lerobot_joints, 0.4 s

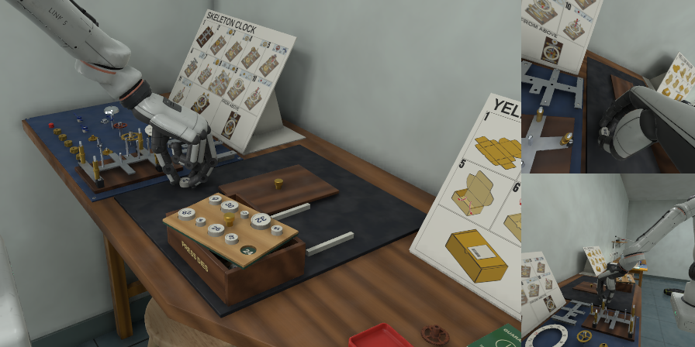R joints -35 11 122 -67 46 90, 546 211 31, 0 0 -100, 91 -42 0, 16, tips 21 47 176, 34 83 178, 9 85 178, -14 57 86, -30 57 77. Torso joints 469. Base. Camera 178 -754 555, 44 78 -45, 87 -49 1
{"j1.pos": -34.8, "j2.pos": 11.4, "j3.pos": 122.4, "j4.pos": -67.0, "j5.pos": 45.5, "j6.pos": 89.8, "grip.pos": 12, "thumb_x.pos": 21.4, "thumb_y.pos": 46.5, "thumb_z.pos": 176.2, "index_x.pos": 34.2, "index_y.pos": 82.8, "index_z.pos": 177.7, "middle_x.pos": 9.1, "middle_y.pos": 84.6, "middle_z.pos": 178.0, "ring_x.pos": -14.0, "ring_y.pos": 57.4, "ring_z.pos": 85.6, "little_x.pos": -30.2, "little_y.pos": 57.1, "little_z.pos": 77.3, "t1.pos": 469.2, "forward.pos": 0.0, "left.pos": 0.0, "turn_left.pos": 0.0}

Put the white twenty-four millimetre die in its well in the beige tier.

{"j1.pos": -31.1, "j2.pos": 3.0, "j3.pos": 123.6, "j4.pos": -61.1, "j5.pos": 48.5, "j6.pos": 77.5, "grip.pos": 1, "thumb_x.pos": 21.4, "thumb_y.pos": 52.0, "thumb_z.pos": 174.7, "index_x.pos": 33.7, "index_y.pos": 80.9, "index_z.pos": 177.2, "middle_x.pos": 9.0, "middle_y.pos": 81.8, "middle_z.pos": 177.0, "ring_x.pos": -14.4, "ring_y.pos": 58.8, "ring_z.pos": 83.9, "little_x.pos": -29.8, "little_y.pos": 57.4, "little_z.pos": 76.8, "t1.pos": 469.2, "forward.pos": -0.2, "left.pos": -0.1, "turn_left.pos": 0.0}
